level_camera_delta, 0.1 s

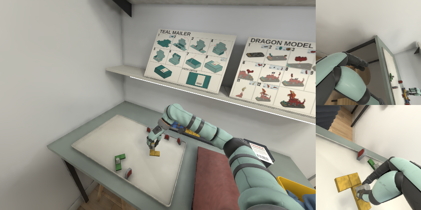R 29 439 357, 0 100 0, -86 0 -50, 4, tips 13 27 105, 13 49 105, 6 37 56. L -277 410 -209, 60 -15 78, 65 -47 -59, 81, tips 13 10 103, 18 -89 104, 3 -90 105. Base. Head -33 18. Camera 524, 6 49 87, 99 -12 0

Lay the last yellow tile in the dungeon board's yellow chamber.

R531495522500536500496t500505498i501494498m500500500 L500500500500500500500 B500500500
